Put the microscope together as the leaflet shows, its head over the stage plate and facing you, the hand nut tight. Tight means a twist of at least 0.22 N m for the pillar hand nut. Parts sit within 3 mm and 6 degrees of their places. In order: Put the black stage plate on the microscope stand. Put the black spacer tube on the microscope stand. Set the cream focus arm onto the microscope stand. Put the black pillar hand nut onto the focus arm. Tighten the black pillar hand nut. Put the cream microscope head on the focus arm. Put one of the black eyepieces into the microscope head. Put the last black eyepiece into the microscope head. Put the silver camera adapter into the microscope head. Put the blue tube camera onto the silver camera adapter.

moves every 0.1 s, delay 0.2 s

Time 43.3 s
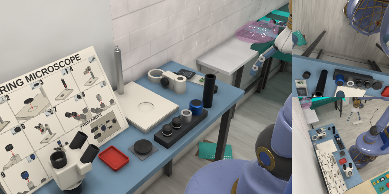C536 R594609419501600501414501450142t500418647i571541647m429541647e576523343

hold
B503498500
B512492500
B522485500
B531479500
B537475501
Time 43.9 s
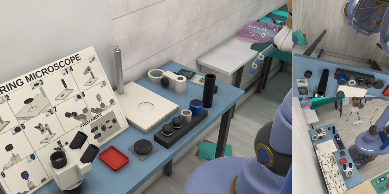C536 R594609423501600501414501450142t500418647i571541647m429541647e577523346

B539473501
B539473500
B533477500
B525482500
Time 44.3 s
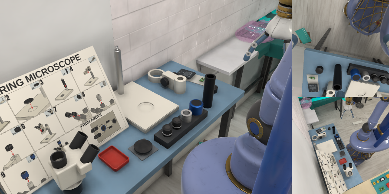C536 R595609444501600501414501449142t500418647i571541647m429541647e578523364

B516489500
hold
hold
hold
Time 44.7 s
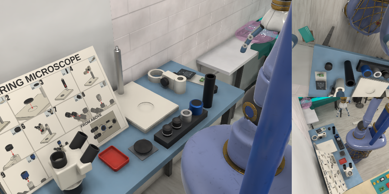C536 R596610455501600501414501449142t500418647i571541647m429541647e579523378

hold
hold
hold
R496492498t500504500i496498500m504498500
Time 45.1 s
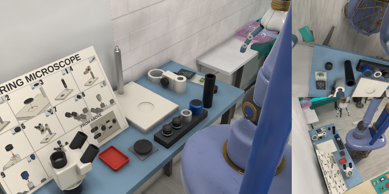C536 R596609455501600501414501449142t500418647i571541647m429541647e579523378

R489485496500501500500t500510500i492495500m508495500
R476487490500503500500t500512500i490494500m510494500
R463495485500505500500t500510500i491495500m509495500
R455503481499507500500t500507500i491495500m509495500
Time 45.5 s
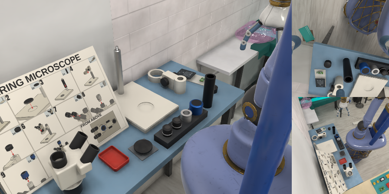C536 R593605453501600501413501451133t500426647i564537647m436537647e580523376

R453509480499509500500t500505500i491495500m509495500
R452513480499509500500t500505500i491495500m509495500
R452515479499508501500t500506500i491495500m509495500
R453517480499508501500t500507500i491495500m509495500
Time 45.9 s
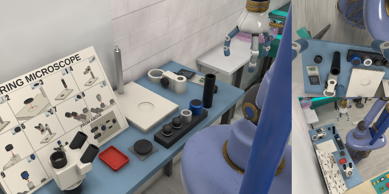C536 R573607445502600501408502461109t500435647i553531647m447531647e583525367

R454518480499508501500t500508500i491495500m509495500
R454519480499507501500t500508500i496498500m504498500
R455520481500507502500t500508500i496498500m504498500
R455521481500507502500t500508500
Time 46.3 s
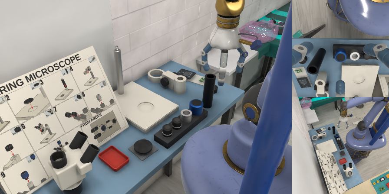C536 R552615436503600500404503472087t500444647i543525647m457525647e582526365

R455522480499507501500t500501500i493496499m507496499
R455522481499506501500t500512498i480488495m520488495
R456523481500506502500t500502499i498498499m502499499
R456524481500506502500i506503501m494503501
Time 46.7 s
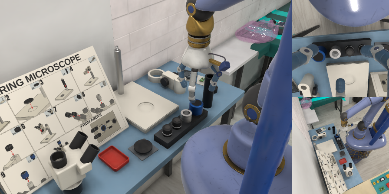C536 R532624427503600500402503483074t500451647i537522646m463522646e578524371

R457524481500505502500m489506502
R457526481500504502500
R458528481499504502500
R461531482499504502500i501501500
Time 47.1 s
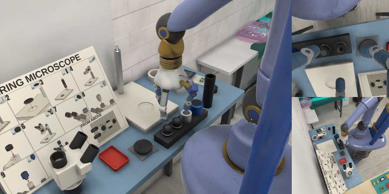C536 R513635418502600501400502491074t500454646i538522647m462522647e568522382

R465532484500504502500
R476529489
R487523494
R496513498
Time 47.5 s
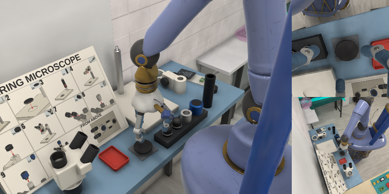C536 R496650410501600500400501496076t500454646i539523647m460523647e548526399

hold
hold
hold
hold
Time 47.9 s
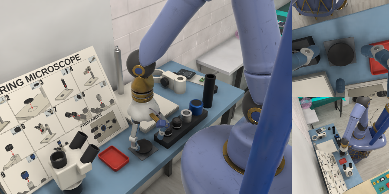C536 R495653410500600500400500496076t500454646i539523647m460523647e546527400

R500500500
R499503501
R497509504
R496515505
R497521504
R498521503
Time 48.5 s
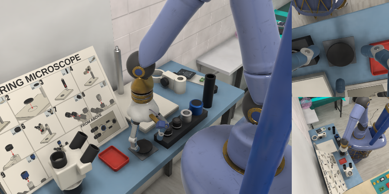C536 R495655410500600500400500496076t500454646i539523647m460523647e544528402

R499516501500500500500
R500509500
R500503500
hold
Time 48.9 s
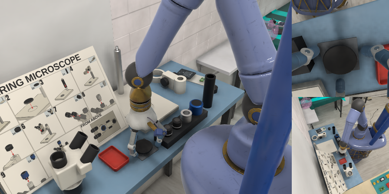C536 R493664412500600500400500496076t500454646i539523647m460523647e536532406

R500500500
hold
Rt500505501i496497500m504498500
hold
Rt500505500i496497500m504498500
Rt500505500i495498500m504498500
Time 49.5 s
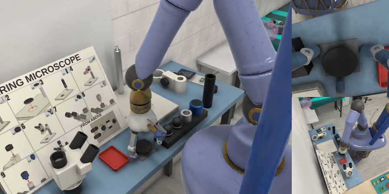C536 R493664412500600500400500496072t500456647i538522647m462522647e536532406

Rt500505500i495498500m504497500
Rt500505500i495498500m504497500
Rt500505500i496497500m504497500
Rt500505500i496497500m505498500
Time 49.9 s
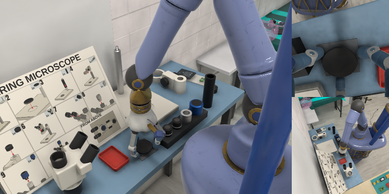C536 R493664412500600500400500496060t500463647i532519647m466519647e536532406

Rt500502499i497498499m503499499
Rt500506498i492496498m507496498
Rt500508497i489494496m510494496
Rm510494497
hold
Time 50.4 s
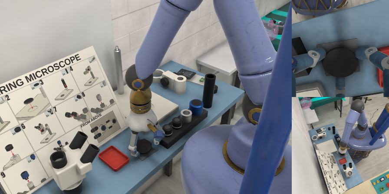C536 R493664412500600500400500496055t500465646i530518647m469518646e536532406

hold
R500491502i491494497
R500482505
R500476515
R499475527
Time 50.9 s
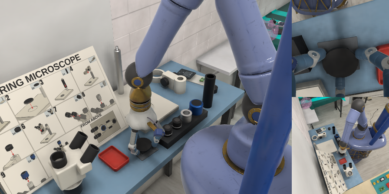C536 R493661413500600500400500496055t500465646i530518646m469518646e539531405

R500477536
R501480542
R501485544500501500500
R502490546
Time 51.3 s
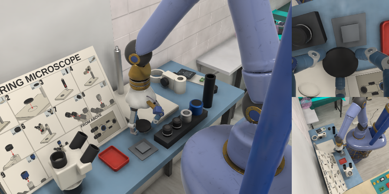C536 R493651425500600500400500496055t500465646i530518646m469518646e545529406

R502495546500500500500
R502498547500500500500
R503505544
R503511537500500500500
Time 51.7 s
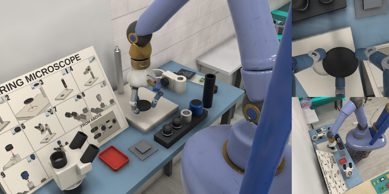C536 R494647448500600499400500497055t500465646i530518646m469518646e546532416

R502514524
R501514511
R500509503
hold
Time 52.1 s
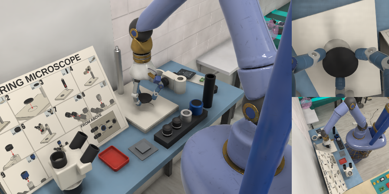C536 R495652459501600498400501497055t500465646i530518646m469518646e544536423

hold
R501499500
R501501500
R502508500500500499500
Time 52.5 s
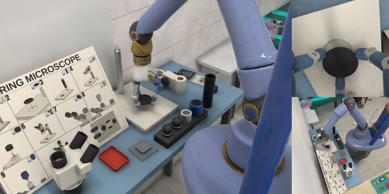C536 R495654460500600499400500497055t500465646i530518646m469518646e543537424

R504514500
R503514501
R502511500
hold
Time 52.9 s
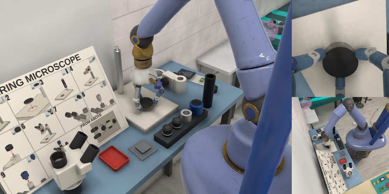C536 R496658460501600499400501497055t500465646i530518646m469518646e542538426

R500501500
hold
hold
Rt500504499i495497499m504497499
Rt500501500i499500500m500500501
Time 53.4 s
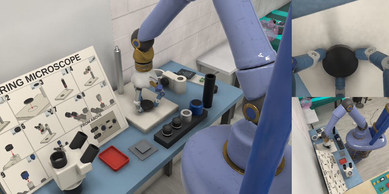C536 R496660460501600499400501497055t500465646i531518646m469518646e541539427

Rt500499500i501501500m499501500
Rt500498500i501501500m498501500
Rt500498500i502501500m498501500
Rt500497500i502501500m497502500
Rt500497500i503502500m495503500
Rm495503500
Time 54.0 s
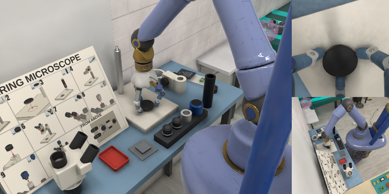C536 R496660460501600499400501497060t500462646i533519647m468519646e541539427

Rm496502500
Rm497502501
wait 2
R501491500t500505500i496497500m503498501
R504480501500501500500m504498500
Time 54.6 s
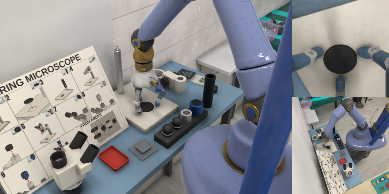C536 R496660460501600499400501497066t500459646i535521647m463521646e541539427

R514470502501504501500
R525465503502506502500i498499500
R533464505502507502500t500506499i492495498m508495498
R537465506501508502500t500499500i499500500m502499500
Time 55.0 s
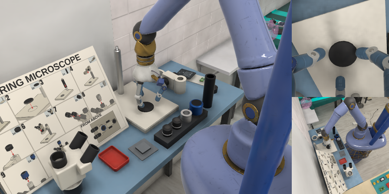C536 R501650461500600500400500501058t500464646i532518647m467519646e549532420

R540468506501509503500t500498500i501501500
R542471506501510503500
R543473506501510503500
R544475506500510503500
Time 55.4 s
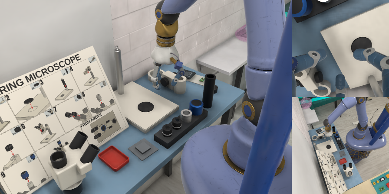C536 R515637463496600503401495512053t500465646i529517646m470517646e558527409

R547479506499510503500
R548484507499510503500
R546492507499509503500
R543500506499509502500
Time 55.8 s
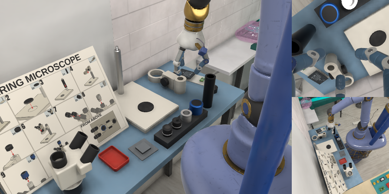C536 R538625466490599505405489529056t500464646i531518646m469518646e567523395

R530508504500506501500
R516512502
R507509501500501499500
hold
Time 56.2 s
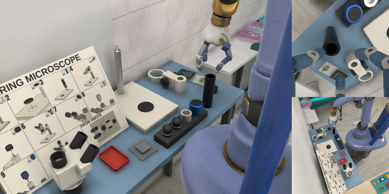C536 R552625468487599505409486538056t500464646i531518646m469518646e568523395

hold
hold
R500500500
R500501499
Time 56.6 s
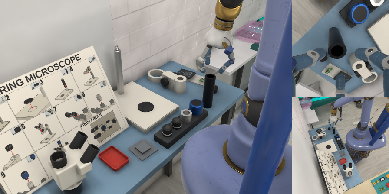C536 R554627469488599505409487539056t500464646i531518646m469518646e569523396

R501506498
R501512498
R502519498
R502522498
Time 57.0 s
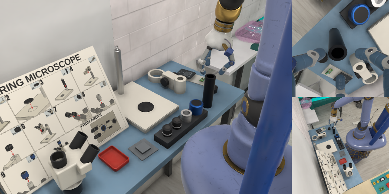C536 R555630468488599505409487539056t500464646i531518646m469518646e569523397

R501519499
R500513499
R500506499
hold
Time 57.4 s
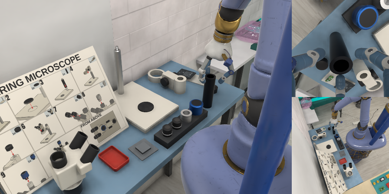C536 R555639468488599505409487539056t500464646i531518646m469518646e569524402

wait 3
Rt500502500i498499500m502499500
Rt500508500i493496500m507496500
Rt500511500i490494500m510494500
Rt500503500i499499500m501499500
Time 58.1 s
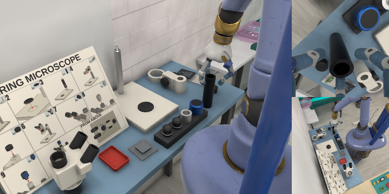C536 R555639467488599505409487539050t500467646i528517646m471517646e569524402

Rt500509498i488493496m512493496
Rt500502500i498499500m502499500
Rt500503501i498499501m500500501
Rt500509497i488493495m512493495
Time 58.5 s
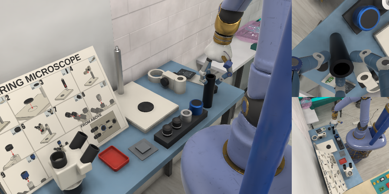C536 R555639467488599505409487539034t500475646i521512646m478512646e569524402

Rt500520490i474485484m527485484
Rt500523487i470483479m531483479
R500498501t500519490i475486484m526486484
R498489501t500517492i477487487m523487487
R494478502t500516492
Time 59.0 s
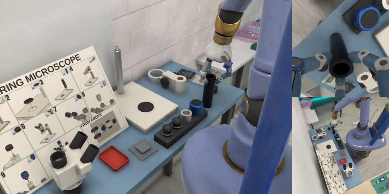C536 R555639467488599505409487539031t500477645i520512645m479512645e569524403

R484467504500502500500
R474460506500505500500i477488487
R468458507499507500500
R466459508499507500500
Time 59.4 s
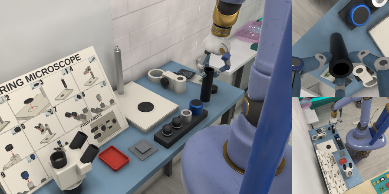C536 R552630468488599506409487540031t500477645i520511645m479512645e568523398

R463462508499507500500t500518492i476487486m524487486
R462464508500506500500
R461465509500506500500
R461466509499506500500
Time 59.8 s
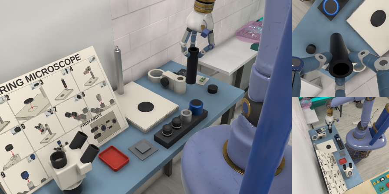C536 R534610472490599506415488551031t500477645i520511645m479512645e566523395

R459467508500505500500
R458468508500505501500
R458469508500504501500
R457470509501504501500t500517492i477488487m524488487
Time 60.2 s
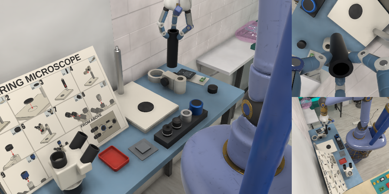C536 R519597475491599507419488558031t500477645i520511645m479511645e563524400

R455471509501504501500
R454473509501503501500
R454476509500503501500
R453479509500503501500
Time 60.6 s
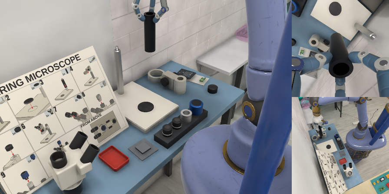C536 R499583478491599508423488563031t500477645i520511645m479512645e556527410

R455488509501502501500
R461497508501501501500
R475507505501501501500
R487513502
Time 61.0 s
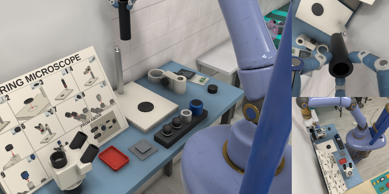C536 R477575482490599509427487567031t500477645i520511645m479512645e537540425

R496508500
hold
hold
R501499500
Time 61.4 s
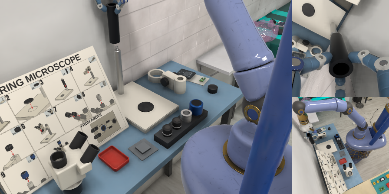C536 R471578483490599509427486567031t500477645i520511645m479512645e536541426

hold
hold
R501508500499500498500
R502516500498500497500
R502518501498500498500
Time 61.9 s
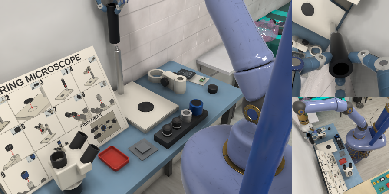C536 R471578483490599509427486567031t500477645i520511645m479512645e536541426

R502516500
R501514499e506498501
R500512499
R500507500i476489486
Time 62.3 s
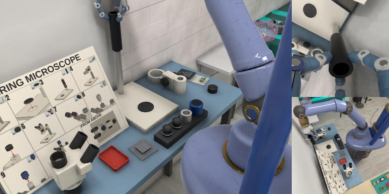C536 R472587483493599507427490567031t500477645i520511645m479512645e537541426

hold
hold
hold
hold
